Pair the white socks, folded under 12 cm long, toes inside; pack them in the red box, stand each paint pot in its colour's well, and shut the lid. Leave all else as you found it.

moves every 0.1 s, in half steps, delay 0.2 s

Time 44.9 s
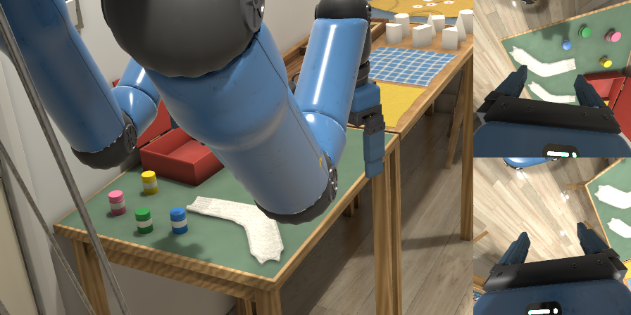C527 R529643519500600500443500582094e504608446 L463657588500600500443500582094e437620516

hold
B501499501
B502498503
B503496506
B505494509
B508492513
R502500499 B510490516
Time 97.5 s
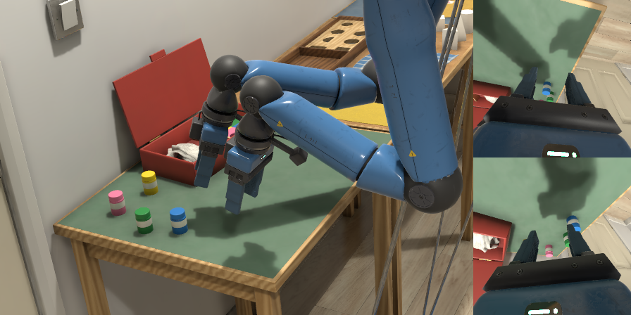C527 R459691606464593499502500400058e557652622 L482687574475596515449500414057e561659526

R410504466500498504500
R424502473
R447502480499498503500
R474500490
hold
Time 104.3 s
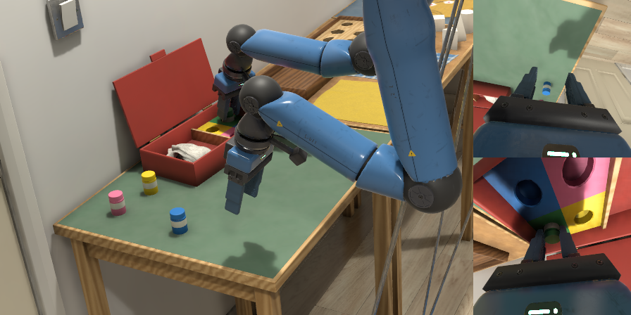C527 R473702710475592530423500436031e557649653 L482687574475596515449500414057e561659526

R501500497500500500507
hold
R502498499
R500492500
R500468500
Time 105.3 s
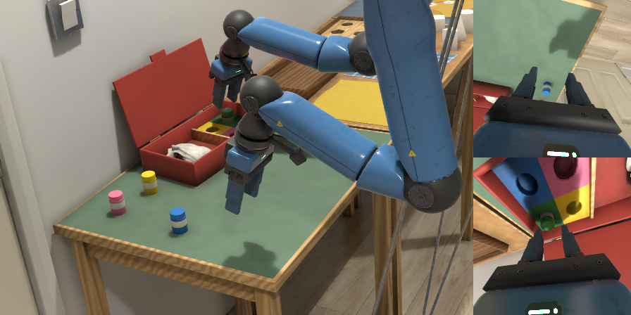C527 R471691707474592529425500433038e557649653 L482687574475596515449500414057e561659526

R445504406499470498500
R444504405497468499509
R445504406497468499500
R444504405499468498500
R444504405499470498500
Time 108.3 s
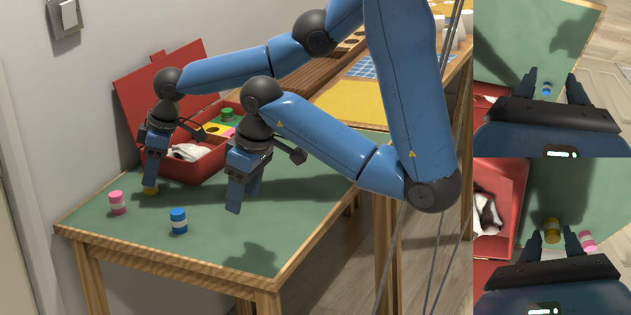C527 R430704637466594501496500400036e527628633 L482687574475596515449500414057e561659526

hold
hold
R500498500500500500492
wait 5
R500470500 L472504515502500504500
R501438502 L444508532505500506500
R506418513 L423510543506500508500
R516416530499502498500 L411512551505500511500
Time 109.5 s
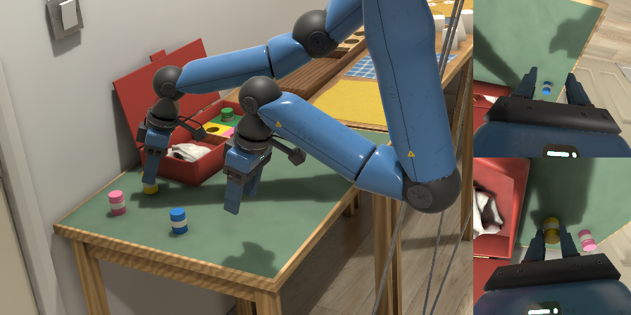C527 R430702637466594501496500400031e528629633 L480688575474595515449500414057e559660527

R531444559499512498500 L406512555505500511500
R544480583500520500500 L410510554507498510500
R552498595500522500500 L425508543507498510500
R553500599500520500500 L444506532504500509500
R554500596500520500500 L472502517
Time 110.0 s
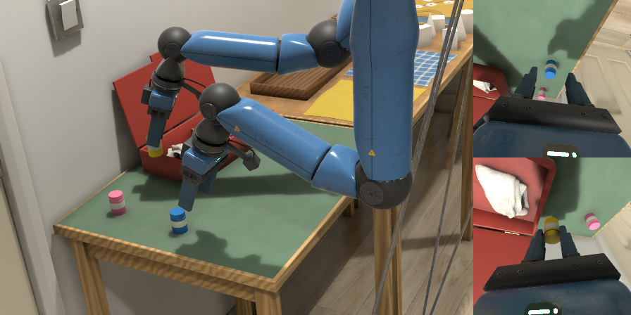C527 R436685648466594504488500401031e535637637 L456691588466592520449500414057e542662538

R553502594500520500500 L492498506
R553502594502520499500
R552502595502520499500 L502500499
R552502595499520498500
R550502592499518498500
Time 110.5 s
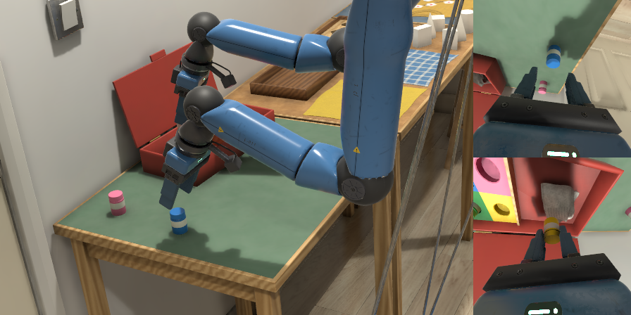C527 R451686675467594510470500405031e546644646 L449692593463590522449500414057e537661541

R541500576500514500500
R531500554502512499500
R517500528
R506498508
R500498500
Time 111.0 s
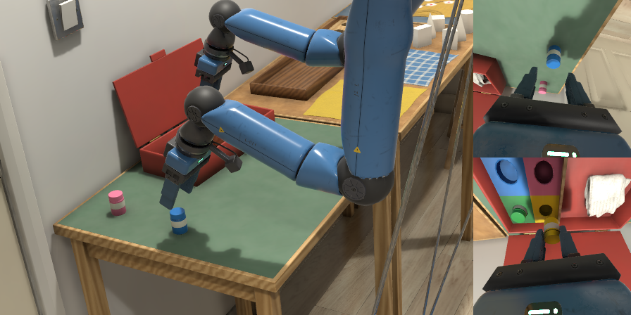C527 R463686697470594515455500411031e551646653 L449692593463590522449500414057e537661541

hold
R500504500 L500504500500500500494
R502522499 L500526500
R504542498 L502548499500500500487
R504546498 L502552499
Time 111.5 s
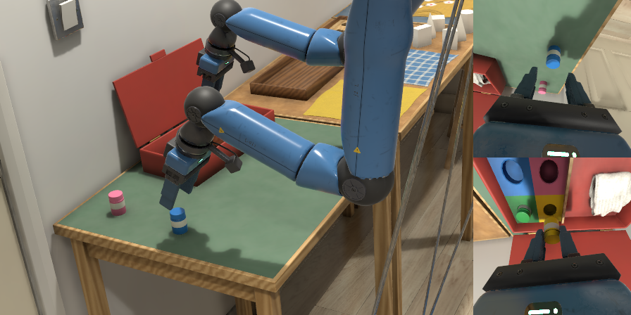C527 R463687698470594516455500411031e551645654 L449693593463590522449500414057e537661541

R502540499 L502544499
R500532500 L502526499
R500526500 L500508500
R502526499
R502526499
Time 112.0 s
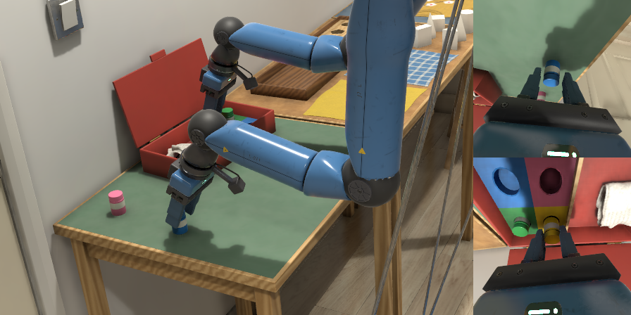C527 R464698698470594515455500411031e553647653 L449704593463590522449500414044e539662539

R502516499
R502504499500500500500
hold
hold
R502500499500500500510 L502500499500500500480
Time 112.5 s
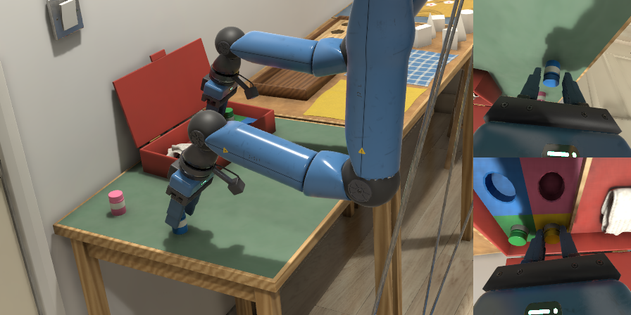C527 R464703698470594516455500411031e553647653 L449704593463590522449500414044e539662540

R502500499500500500507
hold
L500498500
hold
hold
R500482500 L500484500
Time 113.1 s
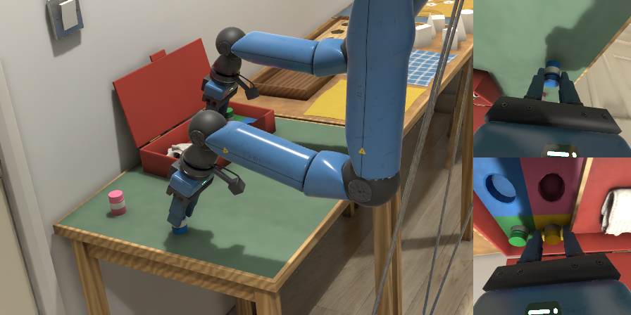C527 R464703698469594516455500411038e553647653 L449704593463590522449500414031e539662539

R500454500 L500456500500500500491
R510438508499504498506 L502430505
R531438525497508499500 L505414515
R553454544497512499515 L514426540500504500500
R571480560499518498500 L526460574500508500500
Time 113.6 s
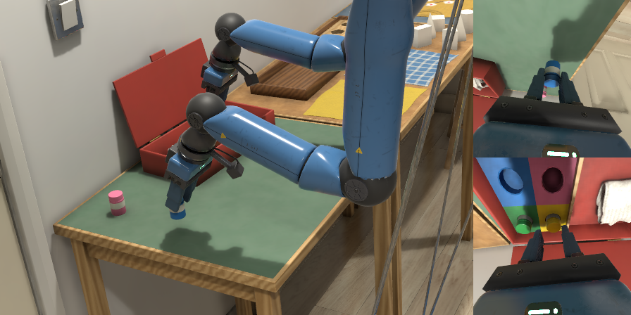C527 R466693699470594516453500412038e553647653 L449693593463590522449500414031e538661540

R579496570499522498509 L533486597500512500500
R582500571499522498500 L535496603502512499500
R581498569499520498509 L536498600502512499500
R582498566499520498500 L535500598502512499500
R580496567499522498510 L535500598502512499500
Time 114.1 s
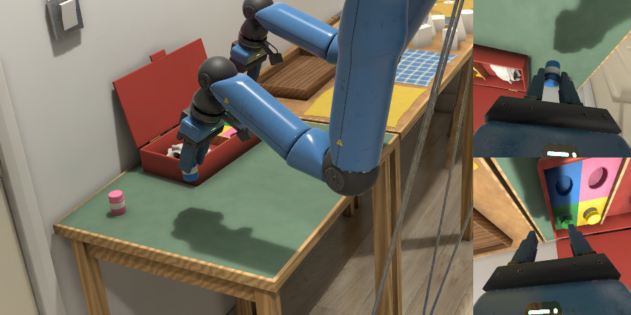C527 R486688716474595520438499422068e562650657 L457685616465590525442500418031e532660547

R581498569498522496500 L537500597500512500500
R581498569498522496508 L537500597500512500500
R580498567499520498500 L536500600502510499500
R573498559499518498505 L536500600502510499500
R558498546499516498500 L535500598500512500500
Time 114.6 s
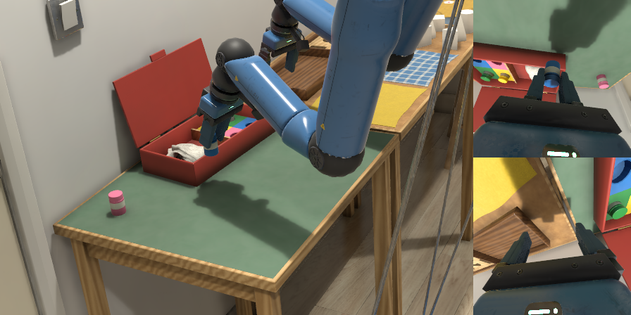C527 R508688735480595523423499436089e570651662 L467686643468590528434500425031e528657560

R537498529499510498500 L535498598500512500500
L535498598502512499500
L535500598502512499500
R500498500502500499500 L535500598502512499500
R500498500 L534498596502510499500
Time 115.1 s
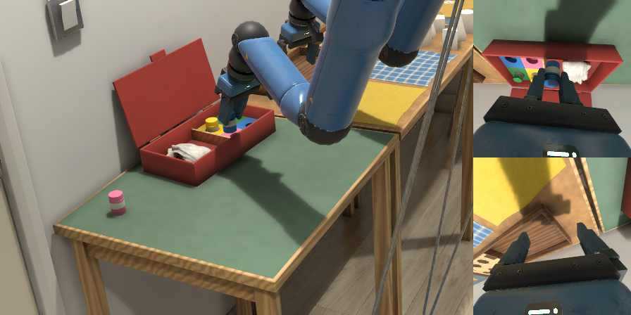C527 R519688744483596523418499443094e573651666 L477686670471590532426500432031e525650578

L534498595500510500500
L531498585501510502500
L526498567502508499500
L515498544502506499500
L506498517
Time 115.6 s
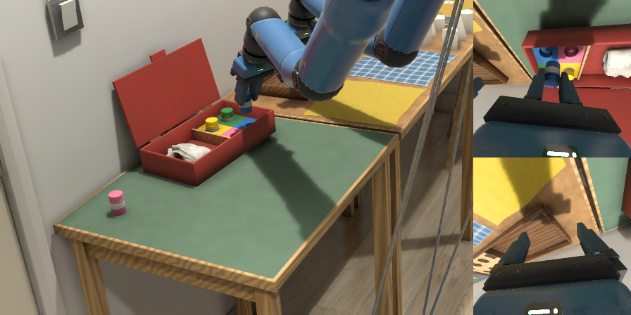C527 R519688744484596524418500443094e573651666 L487686696474590534420500440031e525637597

hold
hold
hold
hold
L501522497
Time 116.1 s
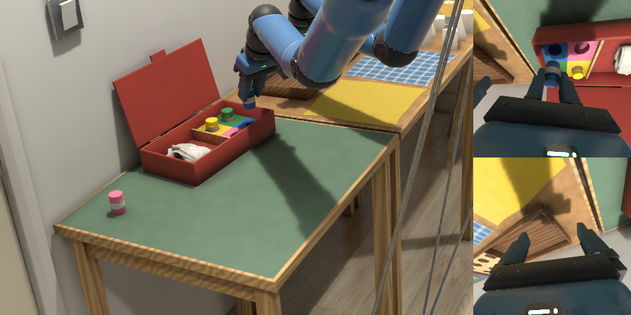C527 R519688743484596524418500443094e573651666 L488686699475590535419501441031e525633602

L504544494
L506548493
L504540494
L503532497
L502526499
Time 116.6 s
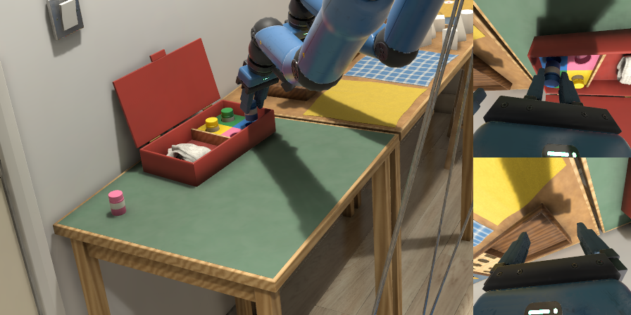C527 R519688744484596524418500443094e573651666 L489695698475590535419500441031e525633601

L500526500
L501530497
L501518497
hold
hold
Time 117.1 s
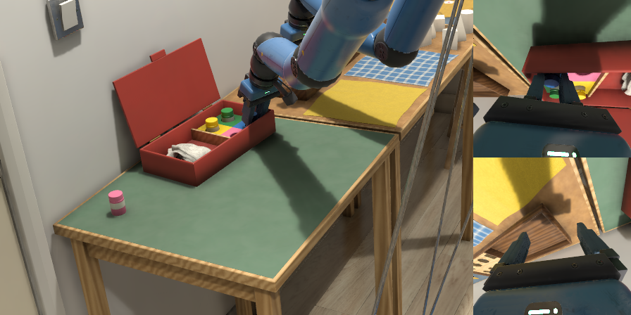C527 R519688744484596524418500443094e573651666 L489703698475590536419500441031e525632602

L503500497500500500510
L503500497500500500507
hold
hold
hold
hold
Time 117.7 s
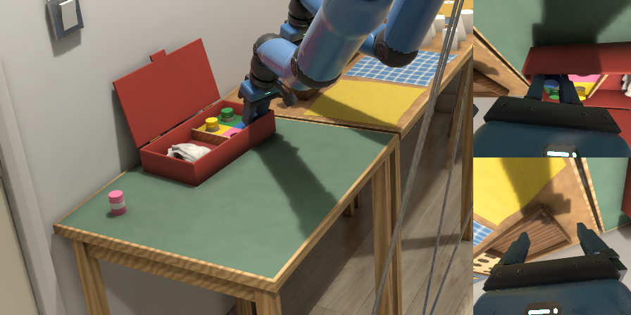C527 R519688744484596524418500443094e573651666 L489703698475590536419501441031e525632602

L502496499
L502470499
L498442495
L479436477497498499500
L455448454497494497504
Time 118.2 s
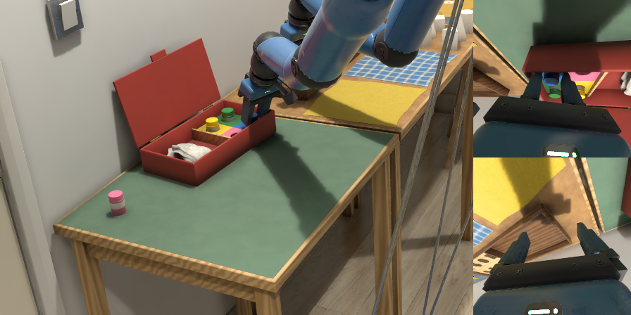C527 R519688744484596524418500443094e573651666 L489700698475590535419501441038e525633601

L438474436496490495500
L429494425496488495506
L425504420496488495500
L425504420497490497507
L425504422497490497500
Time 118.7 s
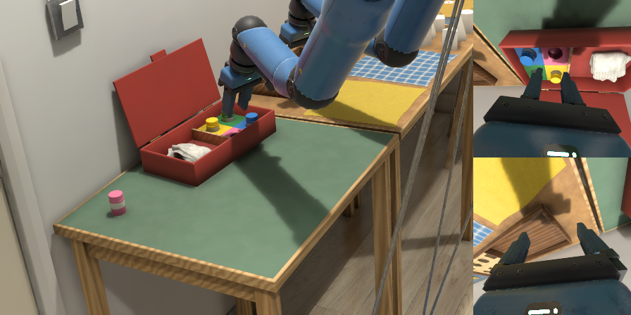C527 R519688744483596524418500443094e573651666 L477690685475592531423501436038e521640592

L427504421496488495500
L427502421494488496500
R500500500 L426504419494490496504
L425504422496490495500
L427502421497488497500
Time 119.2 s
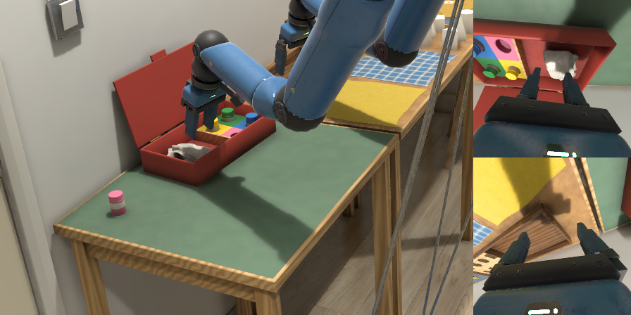C527 R519688744483596524418500443094e573651666 L456691663476594525430501428045e514645582

L426502419497488497500
L427504421496488495504
L427504421496490495500
L425502422494490496500
L425502422495488498500
